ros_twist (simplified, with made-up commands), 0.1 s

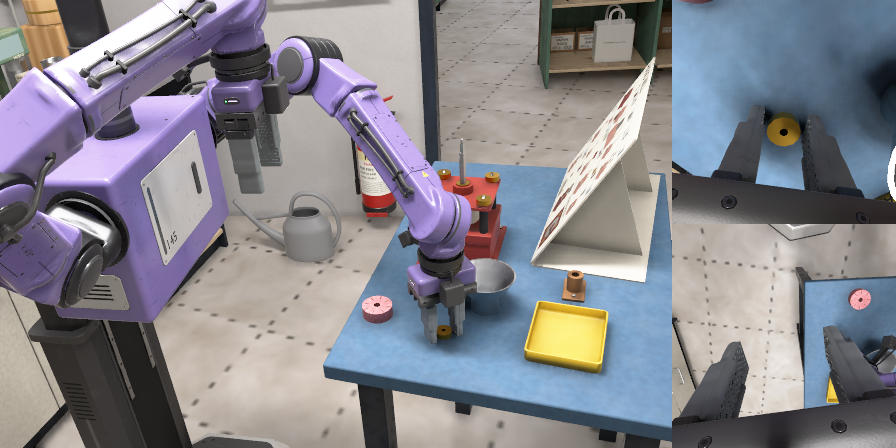R 340 -152 368, 0 0 -100, 0 100 0, 66. L 543 -16 15, -1 0 -100, 86 51 0, 36. Base. Camera 634 -855 710, -24 83 -50, 97 22 -11

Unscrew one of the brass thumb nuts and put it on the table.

right_twist: {linear: {x: 0.000, y: 0.000, z: 0.000}, angular: {x: 0.00, y: 0.00, z: 0.00}}
right_gripper: {position: 0.066}
left_twist: {linear: {x: 0.001, y: -0.001, z: 0.106}, angular: {x: 0.00, y: 0.00, z: 0.00}}
left_gripper: {position: 0.036}
cmd_vel: {linear: {x: 0.000, y: 0.000}, angular: {z: 0.00}}
